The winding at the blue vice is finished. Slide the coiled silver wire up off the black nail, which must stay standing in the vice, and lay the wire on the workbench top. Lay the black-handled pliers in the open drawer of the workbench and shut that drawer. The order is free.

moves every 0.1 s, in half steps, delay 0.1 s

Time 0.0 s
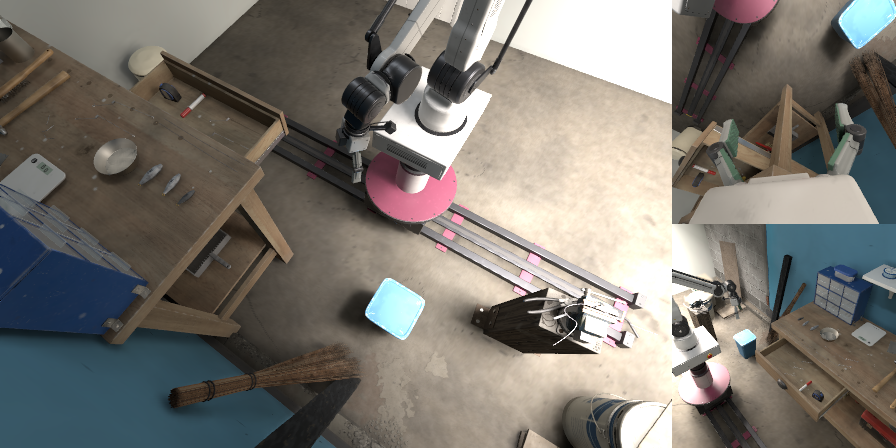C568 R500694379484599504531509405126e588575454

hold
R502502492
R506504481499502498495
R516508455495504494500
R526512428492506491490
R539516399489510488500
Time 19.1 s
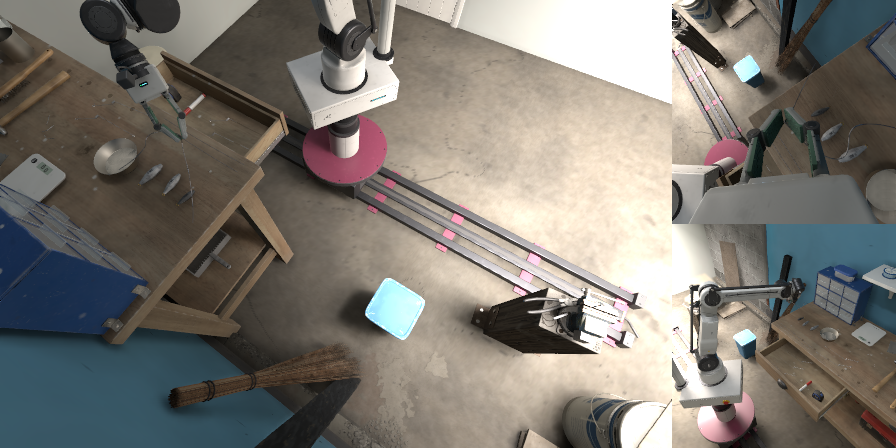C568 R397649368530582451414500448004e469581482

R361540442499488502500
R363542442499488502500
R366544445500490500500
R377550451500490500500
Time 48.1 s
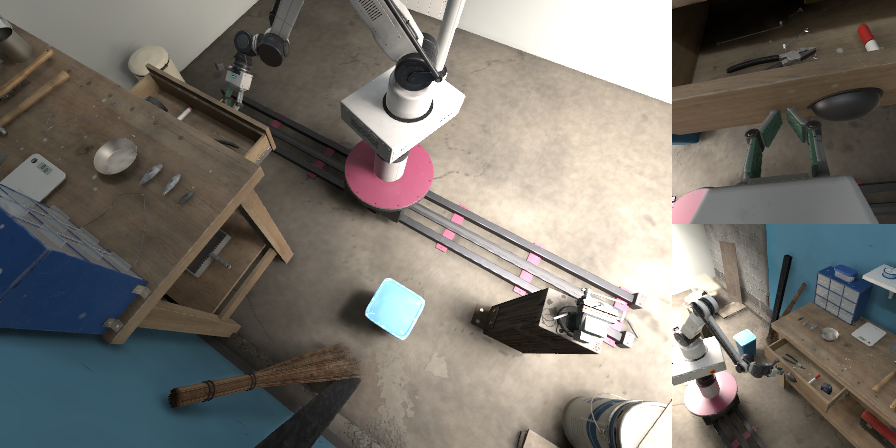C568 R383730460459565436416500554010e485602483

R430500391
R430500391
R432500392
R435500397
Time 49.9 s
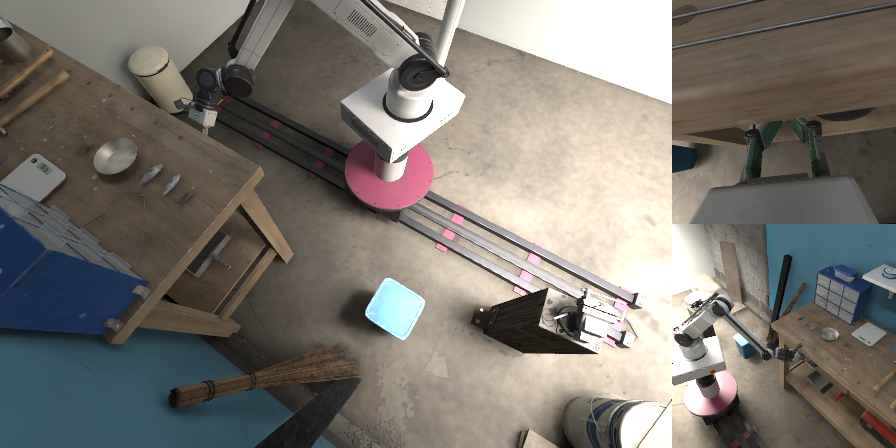C568 R357730420459565436416500554010e474611464

R489502482
R489502482
R489502482
R489502482
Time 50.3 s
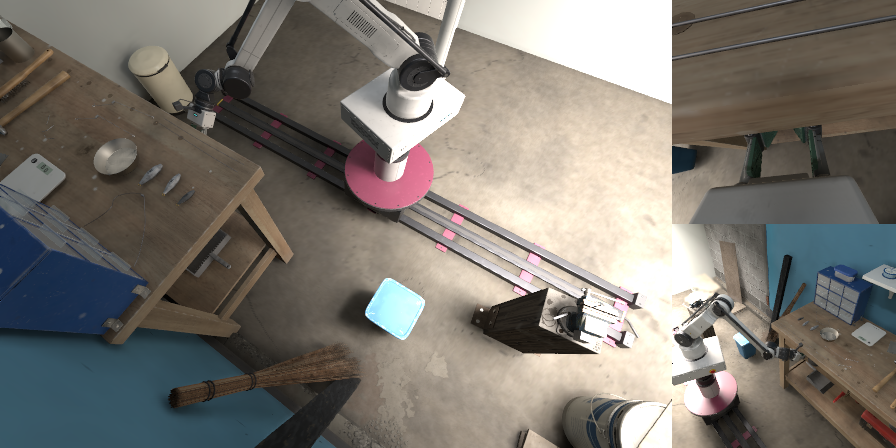C568 R356730418459565436416500554010e474612463

R489500482
R489500482
R489502482
R485502479
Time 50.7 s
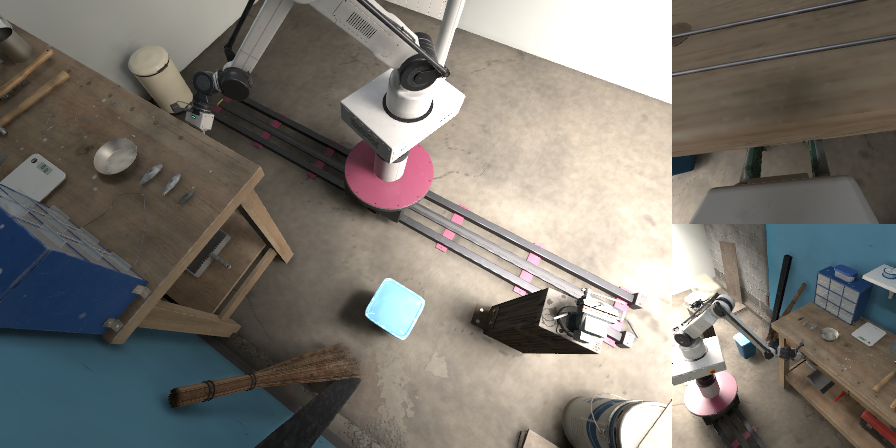C568 R355730416459565436416500554010e473613462

R500500500
hold
hold
R499502498
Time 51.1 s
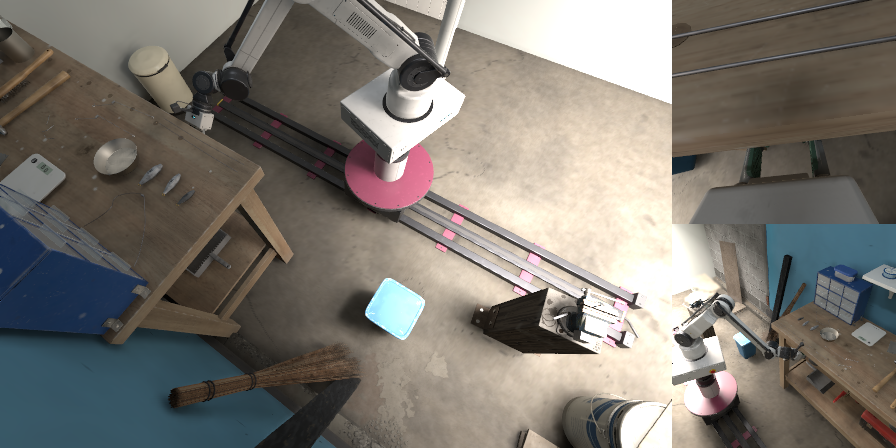C568 R355730416460565436416500554010e473612462

hold
hold
R503502509500500500505
R514502523500500500521
R529500548
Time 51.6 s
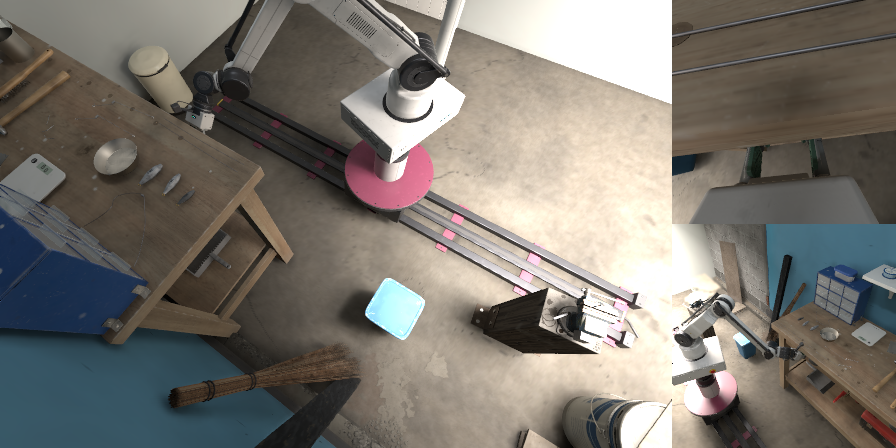C568 R355730416459565436416500554013e473613462

R545496572500500500531
R555486588502500499500
R561474596507500496540
R561454596513500491537
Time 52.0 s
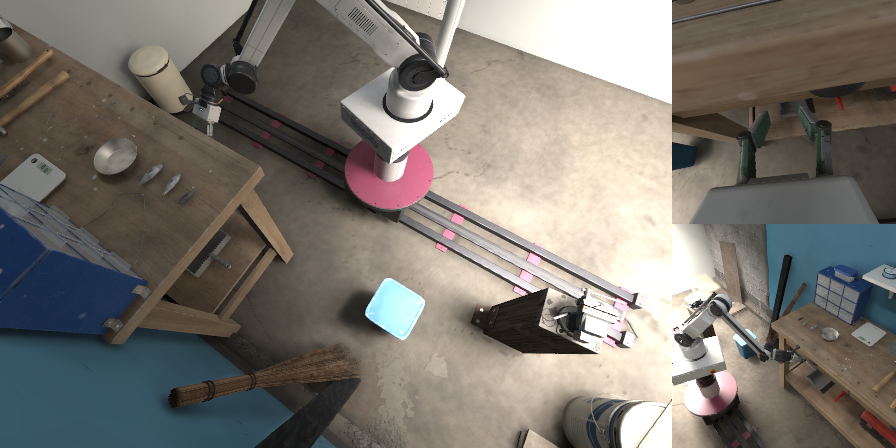C568 R360730424459565436416500554044e476609467

R561442596519500487540
R558432593521500485540
R556434586521500487533
R544446570516500488500
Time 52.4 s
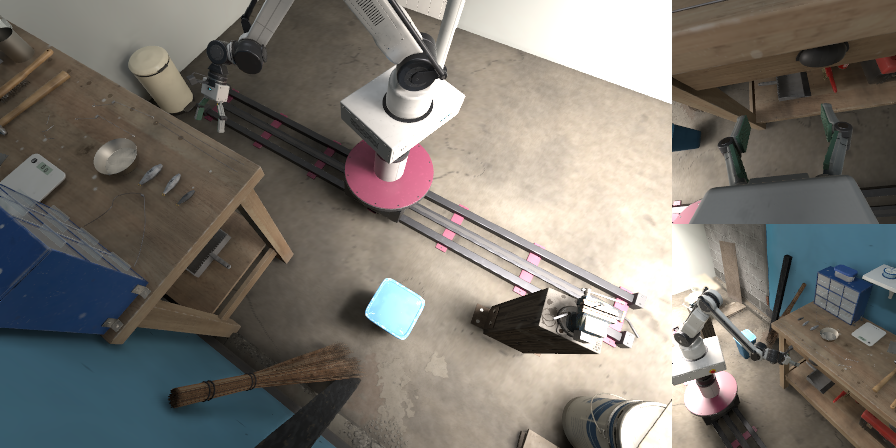C568 R371721442463572442416500554107e487599472

R533462550513500491500
R517478528
hold
hold
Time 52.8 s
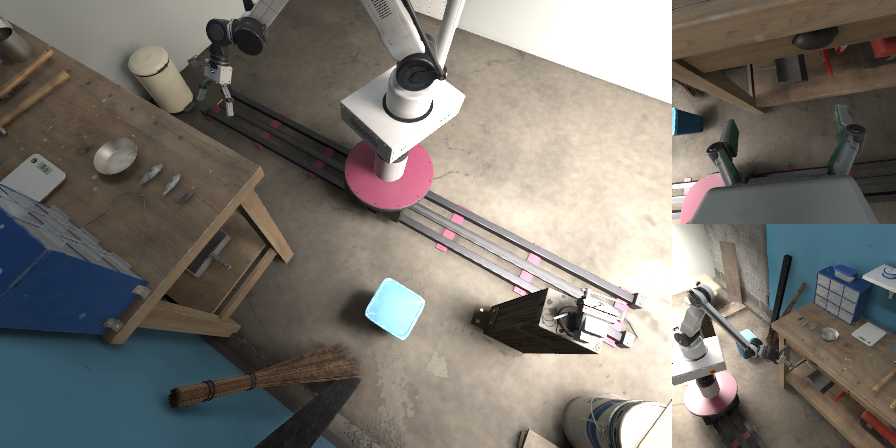C568 R378714452467579448416500554125e496593474

hold
R500500500
hold
hold
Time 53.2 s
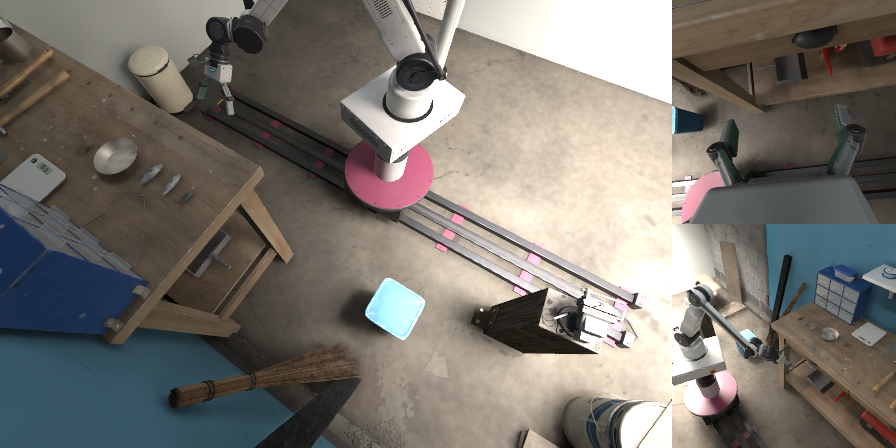C568 R378713452467579448416500554125e497593474

hold
hold
hold
hold
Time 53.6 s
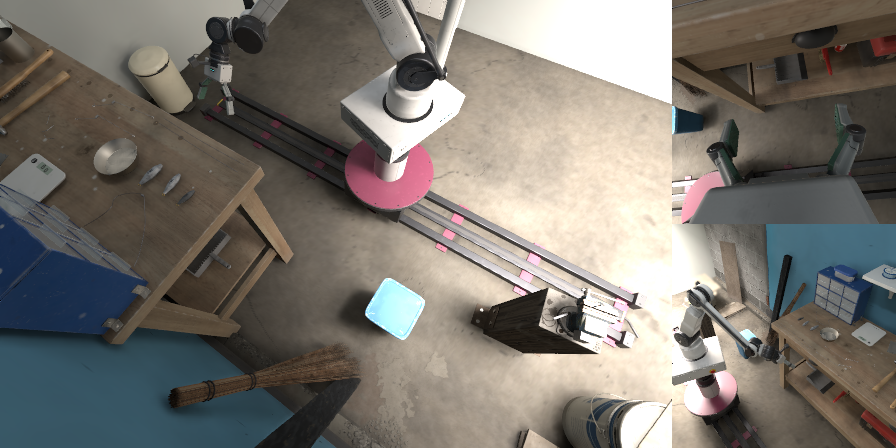C568 R378713452467579448416500554125e497593474

done
